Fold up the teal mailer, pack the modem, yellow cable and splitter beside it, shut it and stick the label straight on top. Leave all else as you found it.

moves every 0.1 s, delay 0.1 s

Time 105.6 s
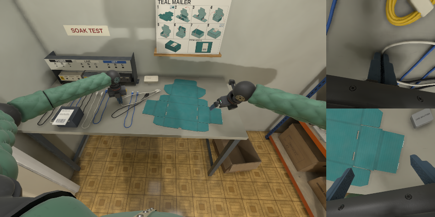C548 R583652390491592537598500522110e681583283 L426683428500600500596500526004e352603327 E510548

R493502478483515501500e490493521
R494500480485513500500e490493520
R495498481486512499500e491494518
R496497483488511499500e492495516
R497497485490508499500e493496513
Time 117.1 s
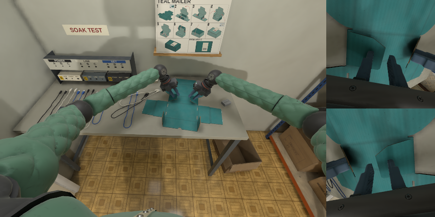C548 R549675431449585508584552486028e643602318 L525675435552585490584447485028e406622350 E510548

R496508498 L503508496
R499500499 L501500499
R502480500e497493506 L499480500
R505460498500500500522e505482505 L494460500500500500522
R513450489499500495500 L483450495501500505500
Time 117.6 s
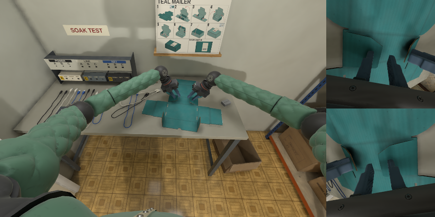C548 R549673431448585509584552486028e642603319 L526673435552585491584447485028e407624350 E510548

R522456478498500490500 L470456487502500510500
R532471468498500488500 L458471482503500512500
R539489462497500488500e525481484 L450489480502500512500
R543503462497500487500 L446503480502500513500
R544510465497500487500 L446511482502500513500e470489491
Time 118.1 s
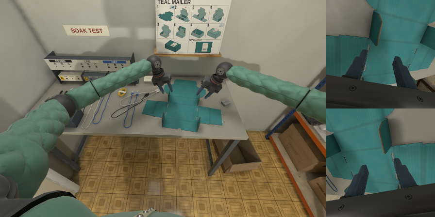C548 R564658418465593507592536484050e657589314 L506658428536593495592464484050e391613351 E510548

R544519466497500487500 L447519484501500513500e473491490
R542522469497500488500 L450521487502500512500
R541527472497500487500 L453527489502500513500
R534529478498500488500e503503495 L461530491502500512500
R525534484498500492500e498507499 L471534494501500508500
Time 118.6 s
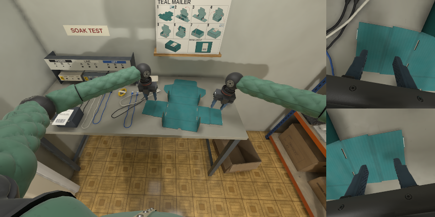C548 R587670402488599503598512483050e668585303 L480670421513599498598487483050e374608343 E510548

R515532491499500496500 L482532497500500504500
R507524496 L492523499
R502515498 L498515499
R500506499 L500507499
hold
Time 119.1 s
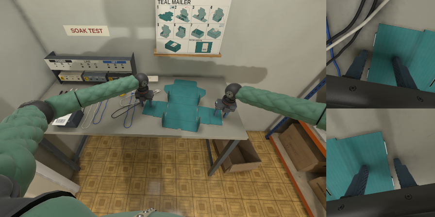C548 R593683399494600501598507483050e668589300 L473683420507600498598493483050e372612340 E510548

hold
R495501496 L503502496
R492501494 L506501494500501499500
R490501494 L508501493
R491500496 L508501494
